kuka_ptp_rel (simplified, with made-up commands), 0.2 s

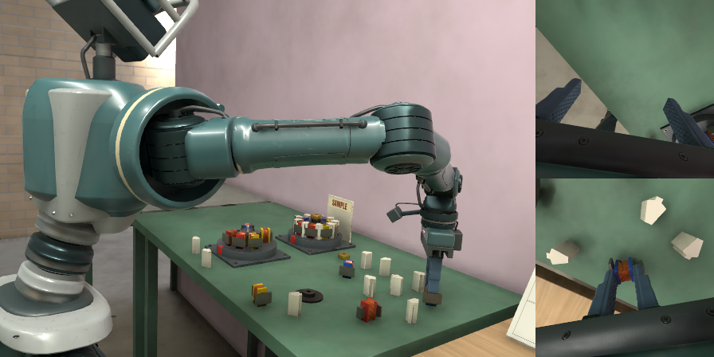R joints 102 51 -122 73 -76 71 73, 537 -394 873, 1 -1 -100, 82 57 0, 23. L joints 116 72 -117 107 -83 85 -113, 417 369 951, 0 -1 -100, 56 -83 0, 110. Torso joints 365. Base. Camera -286 -784 1206, 67 73 -16, 74 -67 5

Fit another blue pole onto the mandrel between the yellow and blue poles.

R: PTP_REL {A1 3.04, A2 0.05, A3 1.50, A4 3.13, A5 -0.31, A6 3.44, A7 -6.99}
R: GRIP(0.2)
L: PTP_REL {A1 -0.02, A2 -0.04, A3 -0.01, A4 -0.05, A5 0.01, A6 -0.02, A7 -0.02}
